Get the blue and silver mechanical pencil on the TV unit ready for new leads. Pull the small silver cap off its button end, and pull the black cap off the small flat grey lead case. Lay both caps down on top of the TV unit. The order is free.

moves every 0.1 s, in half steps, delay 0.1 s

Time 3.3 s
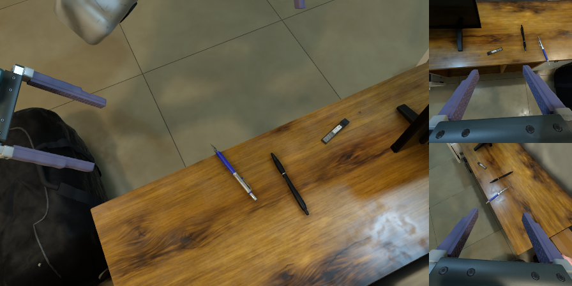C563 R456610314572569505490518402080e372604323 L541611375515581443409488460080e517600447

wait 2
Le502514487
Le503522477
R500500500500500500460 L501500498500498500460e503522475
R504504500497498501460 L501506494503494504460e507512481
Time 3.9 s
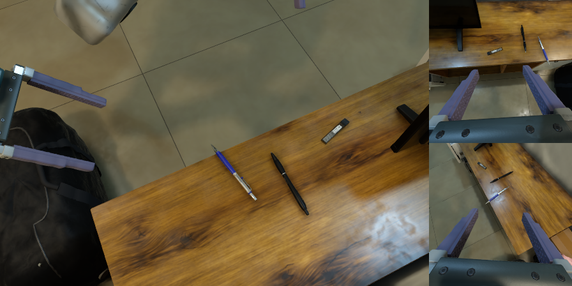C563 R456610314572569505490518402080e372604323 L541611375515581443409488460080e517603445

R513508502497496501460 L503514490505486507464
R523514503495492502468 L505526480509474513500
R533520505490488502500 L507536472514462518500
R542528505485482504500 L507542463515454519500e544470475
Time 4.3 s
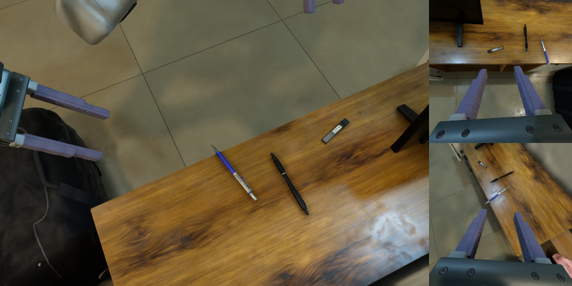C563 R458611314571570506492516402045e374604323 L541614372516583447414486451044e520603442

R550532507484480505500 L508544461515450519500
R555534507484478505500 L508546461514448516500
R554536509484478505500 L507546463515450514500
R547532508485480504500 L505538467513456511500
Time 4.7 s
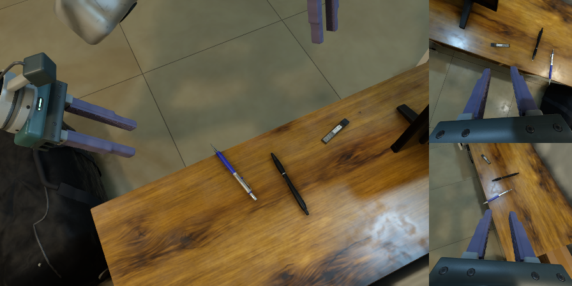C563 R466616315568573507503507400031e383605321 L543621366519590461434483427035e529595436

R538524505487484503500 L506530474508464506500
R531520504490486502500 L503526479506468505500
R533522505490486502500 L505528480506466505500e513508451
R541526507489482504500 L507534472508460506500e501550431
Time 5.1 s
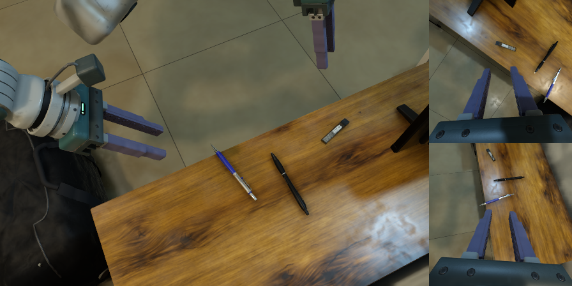C563 R476623317565576510518497402031e390606320 L544630360524594476461487409035e538584428

R548532506487480503500 L504542464509454504500e493562414
R553534506486478502500 L504544460511448501500e491548411
R555538507485476504500 L506546461512446499500e488534412
R556536510485476504500 L507546463511446496500e485522412
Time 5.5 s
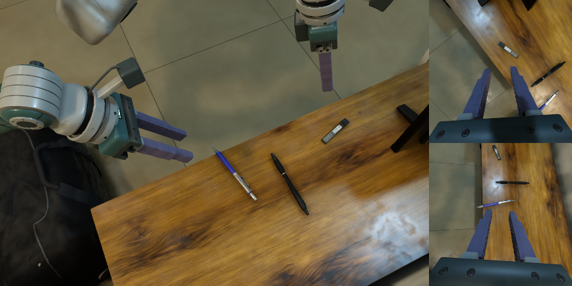C563 R486629318562578512531489406031e399606321 L546638353526596491492492401035e537594412

R552534508487478503500 L507546463510446494500e484512419
R546528507488480501500 L507546463510446489500e480506419
R536522504490484502500 L507546463510446489500e476500417
R523516503493488501500 L507546463509450487500e471496419
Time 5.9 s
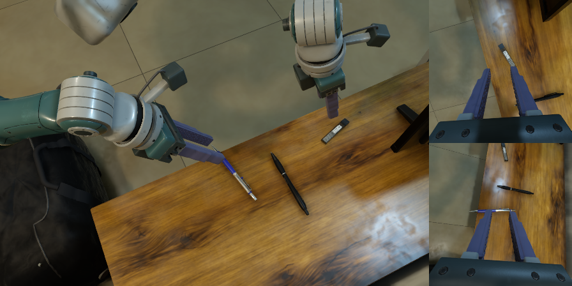C563 R495636320558580514545483412031e409604322 L547646347529595507526499403035e534597395

R514510503 L507542468507454486500e467492426
R506504501498498499500 L505530476504466488500e472492444
L503518486502480492500e481494466
L501510494500490496500
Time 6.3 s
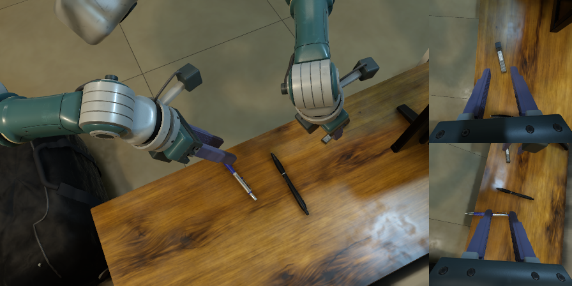C563 R500638320557581515551479417031e413603323 L549655339533591525558501419035e528596380

hold
hold
hold
L503508504
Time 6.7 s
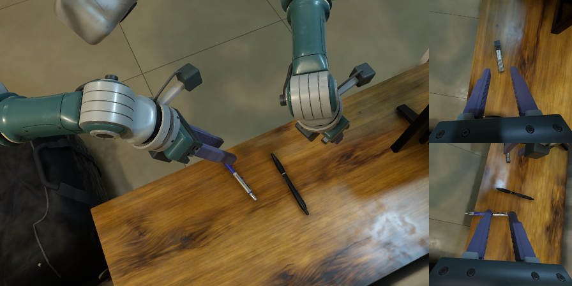C563 R500639320557581514551479417031e413603323 L549656338534590526562500422035e526596378

L506516505
L513530511501502503500e504500504
L516540512e504502506
L514540512
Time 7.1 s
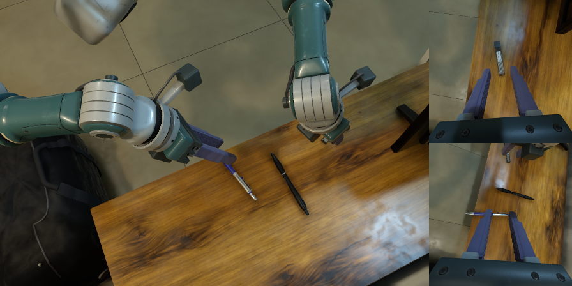C563 R500639320557581514551479417031e413603323 L550660340533591526561501421035e527596378

L511534510
L506522505
L504512502
hold
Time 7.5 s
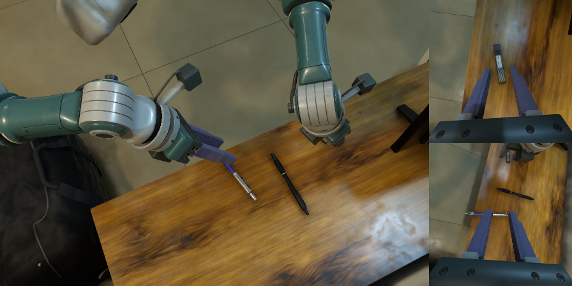C563 R500638320557581514551479417031e413603323 L552666342533591526561501421035e526598379

L500504500500500500465
hold
hold
hold
hold
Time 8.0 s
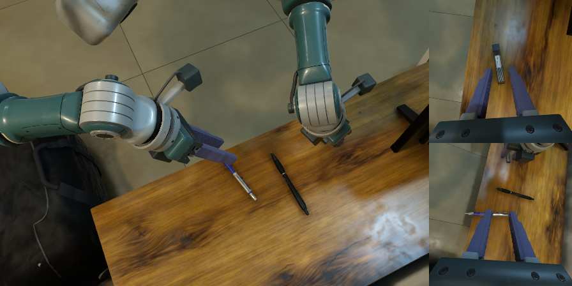C563 R500639320557581514551479417031e413603323 L553666341533591526561500421026e526598379

hold
hold
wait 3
L496496503500500500507
L495486502502502501500
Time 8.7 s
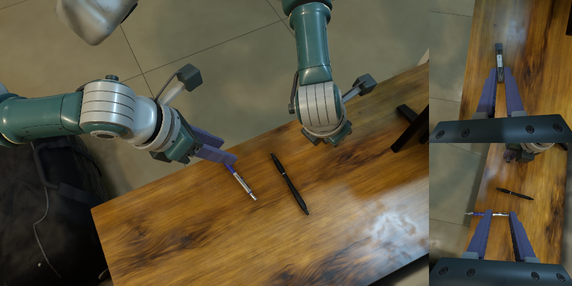C563 R500638320557581514551479417031e413603323 L553666341533591526561500421012e526598379

R499500502 L495470497502506501500
L495462493506512501500
L493468492512526499500
L486482493516538499507
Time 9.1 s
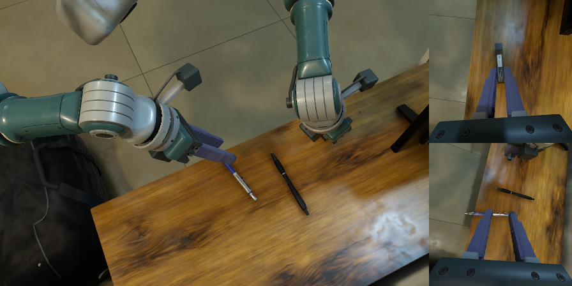C563 R500638320557581514551479417031e413603323 L552661341534590526558502418012e527596379

L480490495513546500500
L477494493513550502500
L479496494508552502500
L479496494505554503500
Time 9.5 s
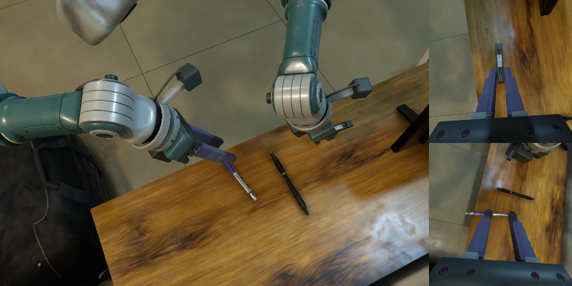C563 R500638320557581514551479417031e413603323 L548658339542588523531510406013e528595380

L480496495502554501500
L480498495500556500500
L479498494497558501500
R500502500 L479496492495558502500
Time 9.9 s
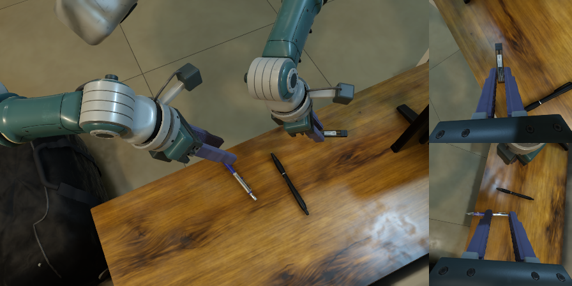C563 R500638320557581514551479417031e413603323 L544658338547588508493512401013e532595386

R505508503 L479496492491560505500
R511516505499500502497 L479496492488560505500
R516524508 L480496495490562506500
R518530509 L480496495489562508500
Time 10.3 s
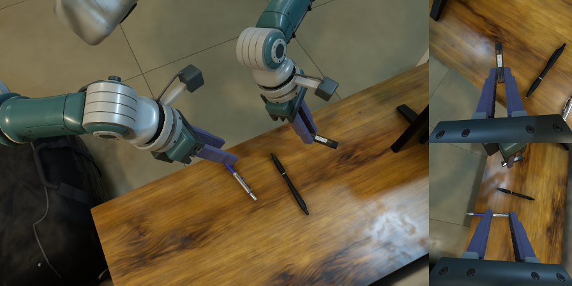C563 R501640321557581514551479417031e414603323 L540657336544588483453506412013e536592396

R518528509 L479496492488564510500
R514522507 L479496492490564511500
R507512504 L479496492492562512500
L479496492494562513500
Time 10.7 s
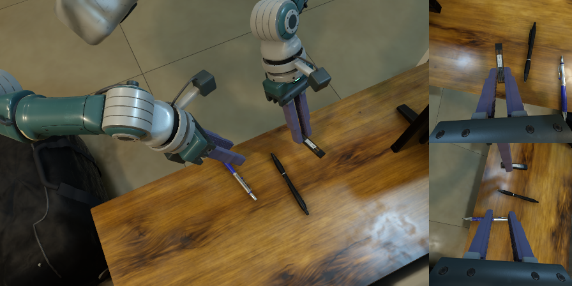C563 R504645323556581514551479417028e417604325 L536656335526589461420497440012e540587408

L478496491495560511500
L478494491496560507500
R500500500 L479496492498560504500
L479496492499560502500
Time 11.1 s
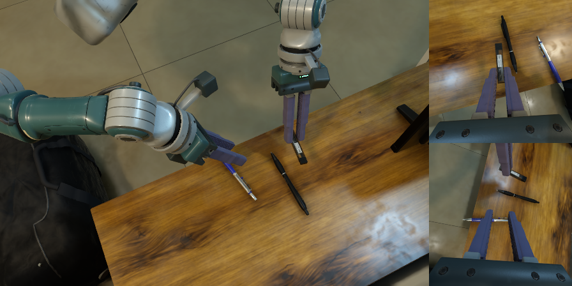C563 R504646323556581514551479417028e417604326 L531655334501588453403489478012e541583413

L478496491500558500500e502494483
L477496493499556497500e502494479
L479496494498556495500
L479496494495554491500
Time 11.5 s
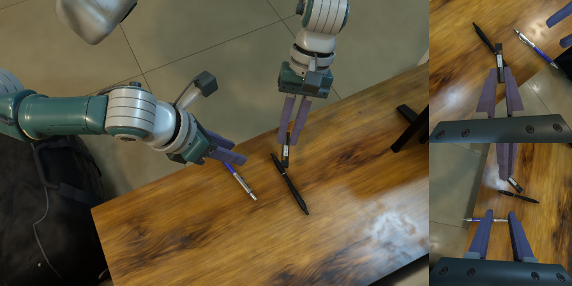C563 R504646323556581514551479417028e417604326 L527654332482588456402489518012e541581410

L479496494495554488500
L477496493492554485500
L477496493488552483500
L479496494486550482500
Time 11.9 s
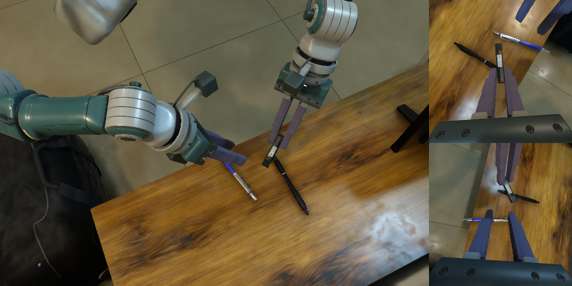C563 R504646323556581514551479417028e417604326 L523654331474588461413496549012e541582407

L480496495481550484500
L481496493480546486500
L487498496483534489500
L490498497487524494500
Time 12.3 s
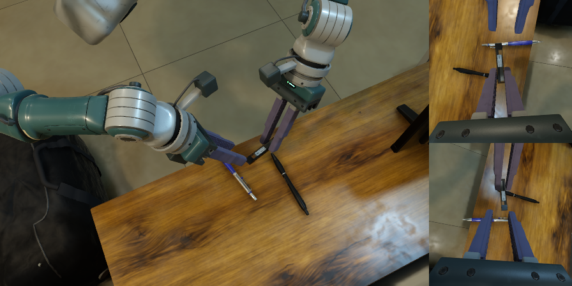C563 R504646323556581514551479417028e417604326 L519653330470587461435512575012e541583406

hold
L498500499496504498500
hold
L500500500500500500500
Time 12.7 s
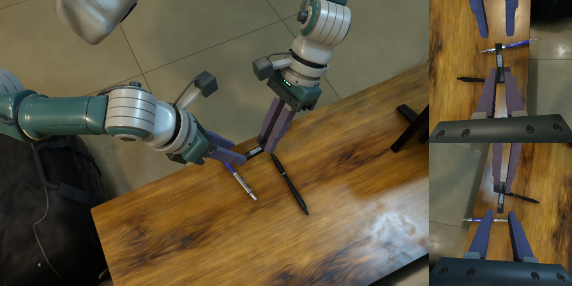C563 R504646323556581514551479417028e417604326 L517653329468585459448520583012e541583406

hold
hold
R504506500 L500500500500500500490
R510514503
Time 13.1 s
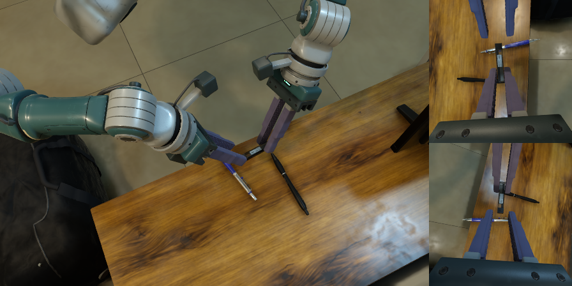C563 R504646323556581514551479417028e417604326 L517653329468585459448520583012e541583406

R516522503 L500500500
R517526506
R513520504
R510512503
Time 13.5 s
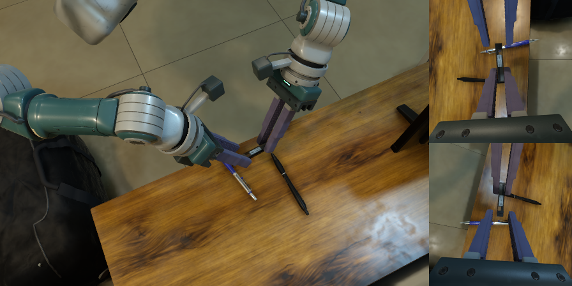C563 R507650323556581514551479417028e419604327 L517653329468585459448520583012e541583406

R504504500500500500500
hold
R500500500
R500500500500500500473
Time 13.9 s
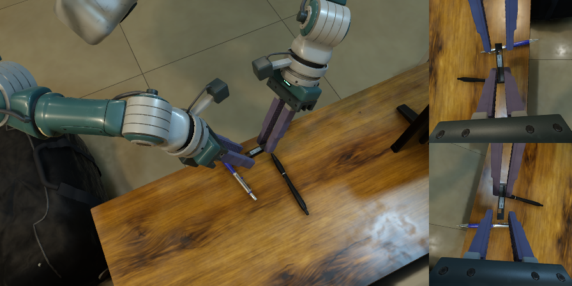C563 R508651324556582514551479417028e421604328 L517653329468585459448520583012e541583406

hold
hold
hold
hold
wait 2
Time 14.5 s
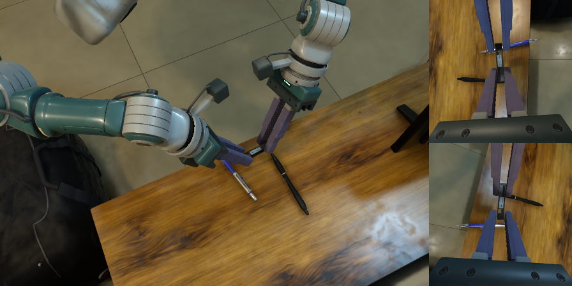C563 R508651324556582514551479417013e421604328 L517653329468585459448520583012e541583406

hold
R498500499
R496500498
R493500496
R488500492
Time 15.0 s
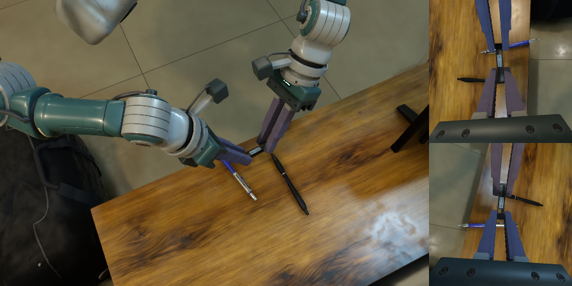C563 R508651324556581514551479417013e420604328 L517653329468585459448520583012e541583406

R485498490
R479498488
R478498489
R481500488
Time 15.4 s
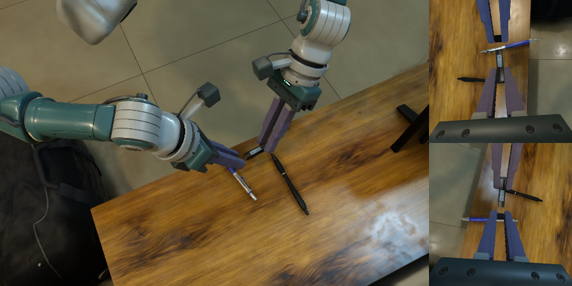C563 R505651321556581514551479417013e418605327 L517653329468585459448520583012e541583406

R488500492
R495500497
hold
hold
hold
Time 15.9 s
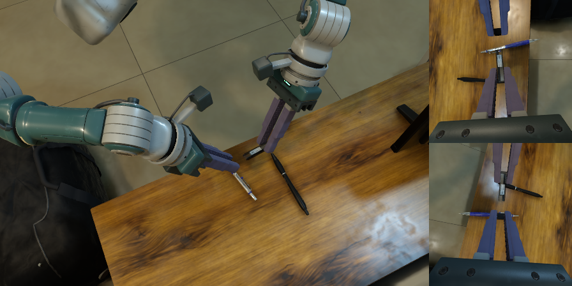C563 R502651320556581514551479417013e415605326 L517653329468585459448520583012e541583406

R499502497502502501506 L502500501504494502506
R496506494504504502500 L506500501507488504500
R493510488507508504500 L510502503513478504500
R488516483509512504500 L513504504517470506500
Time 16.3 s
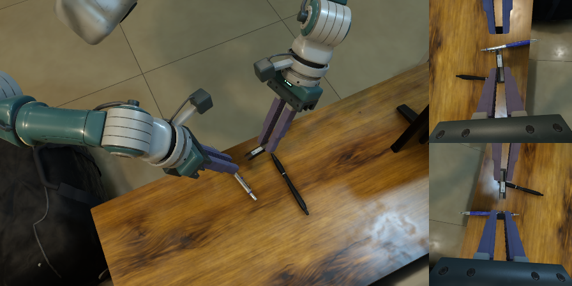C563 R502652319556582515550481415013e415605326 L518653329469586460443517580012e541583406

R485522477513516506500 L514504507517464511500
R482526473514518507500 L515504505513462513500
R485528472514518507500 L517504506512460512500
R486528475513518509500 L517504506510460512500
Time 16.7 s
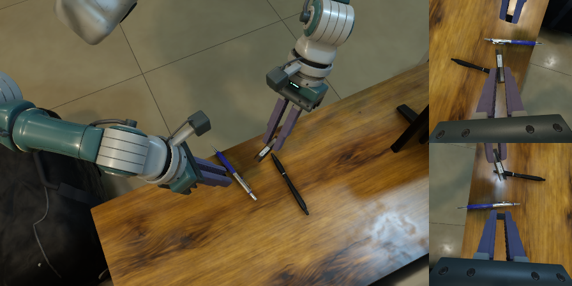C563 R499655316554583516542490410013e415606326 L521653330472588462426505567012e541583406

R488528479510514507500 L517504506507460512500
R490526484509510504500 L517504506505458512500
R494524490505506503500 L517502506505458509500
R496522496502504501500 L515502505505460509500
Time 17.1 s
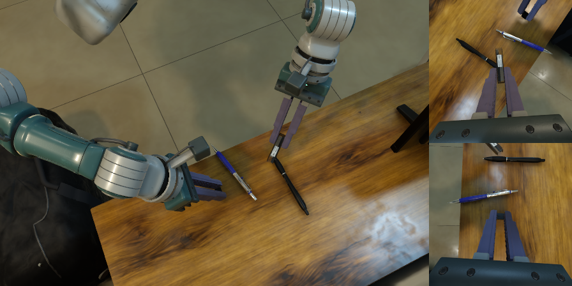C563 R497662311552584518533500406013e416605326 L524654332476588459409494540012e541583408

R498518499 L515504505503460508500
R500516500 L517504506500458504500
R502510501 L516504508499456502500
R500508500 L517504506499456502500
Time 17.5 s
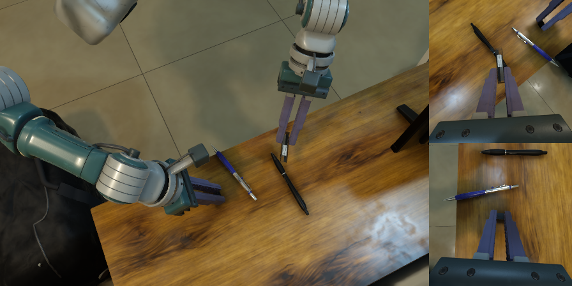C563 R496665310552584517532500405013e417605327 L528655333485588454401490512012e541582411

R500504500 L517504506500456500500
L517504506501456498500
L515504505502454496500
L517504506503452495500
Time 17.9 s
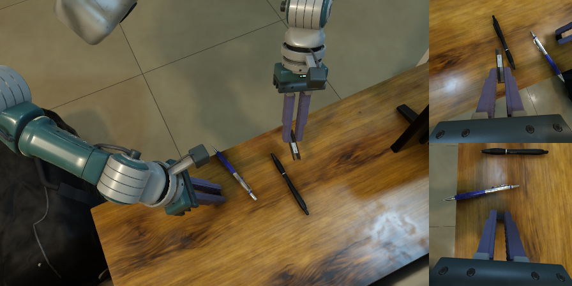C563 R496666311552584518532500405013e418605327 L531656334500588452402490482012e541582414

L517502506504452493500e499510484
L517502506502450492500e498510477
L518502504504450491500e496516471
L515504505504454491500
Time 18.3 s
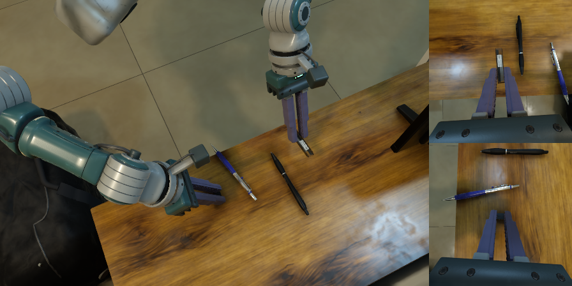C563 R496666311552584518532500405013e418605327 L534656335520588457413496451012e541584411

L510502503503470495500
hold
hold
hold
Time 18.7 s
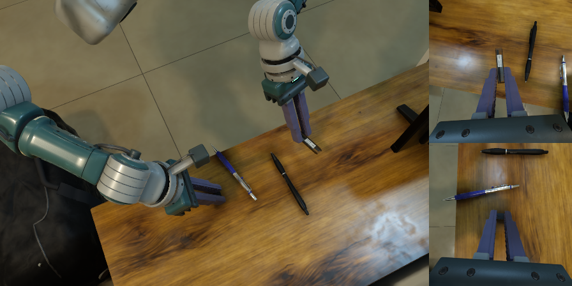C563 R496666311552583518532500405013e418605327 L536657336530588463423499436012e540587407

L507502504504480497500
L513504506507462495500
L515504505508452493500
L515504505507452495500
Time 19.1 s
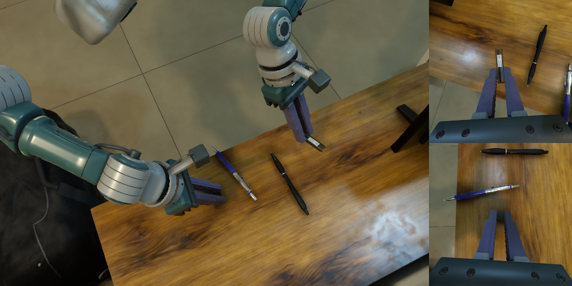C563 R496666311552584518532500405013e418605327 L538657337537588471435503424012e539589403

L517504506509450495500
L517504506509452495500
L517502506506452496500
L516504508505454498500
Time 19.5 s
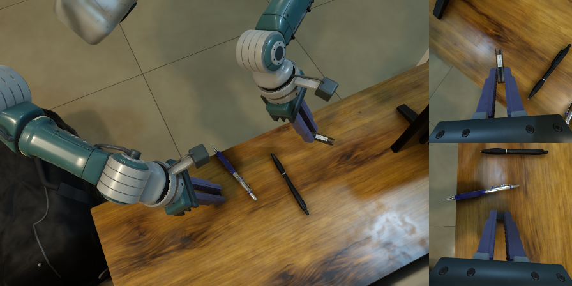C563 R496666311552583518532500405013e418605327 L541658338547588491464509407012e535593394

L517502506504454500500
L517502506503456499500
L517504506501456498500
L517504506501458498500
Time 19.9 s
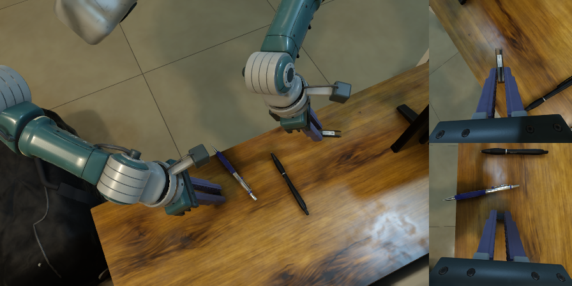C563 R496666311552583518532500405013e418605327 L545658339547588508495512401012e532595387

L515504505498458499500
L515504505496458500500
L517504506492460498500
L517502506490460497500
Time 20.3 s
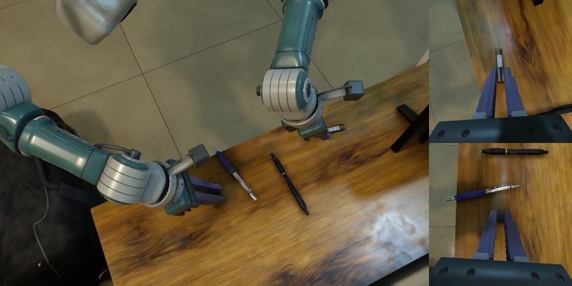C563 R496666311552583518532500405013e418605327 L548659340543588521525510404012e529596382

L517504506489460499500
L515506505487462503500
L513514504488470501500
L509520504489478499500
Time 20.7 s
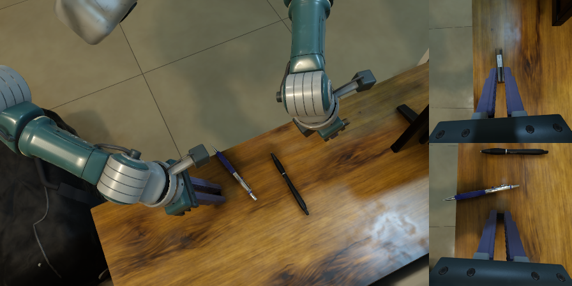C563 R496666311552584518532500405013e418605327 L551660341537590524550503413012e528596381

L504526502
L502526501
L500520500
R498504499499500502513 L500512500499500502514
